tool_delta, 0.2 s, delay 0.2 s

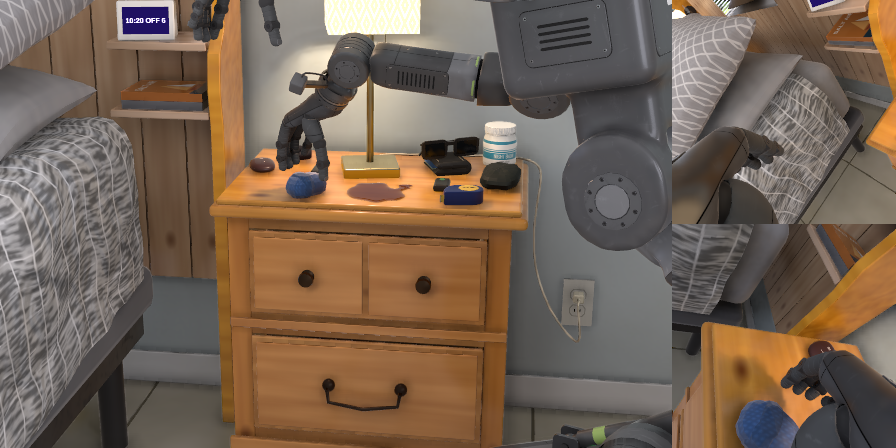R -58 500 1854, 0 100 0, -69 0 72, 83, tips 15 -2 124, 21 94 126, 4 97 125, -12 97 122, -27 91 108. L -138 242 1642, 0 100 0, 85 0 -53, 96, tips 15 12 123, 21 -106 124, 4 -106 125, -13 -107 122, -28 -104 102. Camera 549, 0 31 95, 100 0 0

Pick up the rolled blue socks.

R500500521500500499489t499503500i500501500m500496500r500496500l499503498 L500500500500500500500
